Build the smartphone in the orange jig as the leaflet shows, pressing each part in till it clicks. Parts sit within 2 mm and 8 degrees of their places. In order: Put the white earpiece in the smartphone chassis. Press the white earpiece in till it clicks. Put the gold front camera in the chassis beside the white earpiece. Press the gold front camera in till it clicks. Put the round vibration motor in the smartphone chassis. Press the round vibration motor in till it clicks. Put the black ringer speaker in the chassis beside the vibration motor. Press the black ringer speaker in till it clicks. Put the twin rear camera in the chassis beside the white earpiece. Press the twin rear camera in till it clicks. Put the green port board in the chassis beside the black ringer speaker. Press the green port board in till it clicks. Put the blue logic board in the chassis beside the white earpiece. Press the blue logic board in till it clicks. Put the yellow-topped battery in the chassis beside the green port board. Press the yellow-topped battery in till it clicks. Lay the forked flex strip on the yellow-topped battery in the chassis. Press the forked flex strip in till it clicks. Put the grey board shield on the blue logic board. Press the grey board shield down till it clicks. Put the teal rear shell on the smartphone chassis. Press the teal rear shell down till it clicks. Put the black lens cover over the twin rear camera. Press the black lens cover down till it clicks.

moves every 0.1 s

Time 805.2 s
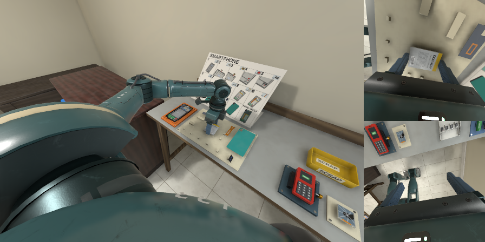C544 R612561227500600499574500433110e614537159 L537619356500600501559500581075e461560346

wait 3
L500493500
L500487501
L496487504
L490491507500501500500
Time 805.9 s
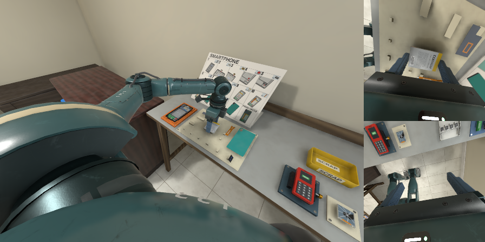C544 R612561227500600499574500433110e614537159 L536615357500600501559500581075e460559346

L479493515500502500500
L469493522500502500500
L461494528500503500500
L457496531500503500500
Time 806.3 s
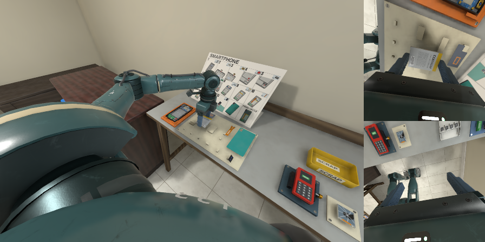C544 R612561227500600499575500433110e614537159 L524612365500600501561500579075e450557346

L455498533500503500500e465492495
L454501533500503500500
L454504532500503500500
L456506531500503500500
